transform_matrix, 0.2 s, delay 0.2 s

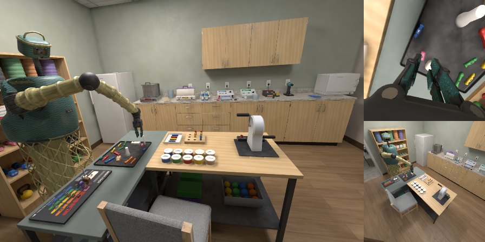R 676 208 126, 1 -1 -100, -99 -16 0, 25. Base. Camera 1313 -1060 712, -16 93 -33, 99 15 -6
matrix: 0.163 -0.987 0.006 0.676 -0.987 -0.163 -0.005 0.208 0.006 -0.005 -1.000 0.126; gripper: 0.025
base: 0.000 0.000 0.000

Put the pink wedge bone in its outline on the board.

matrix: 0.170 -0.985 0.005 0.679 -0.985 -0.170 -0.005 0.209 0.006 -0.004 -1.000 0.084; gripper: 0.021
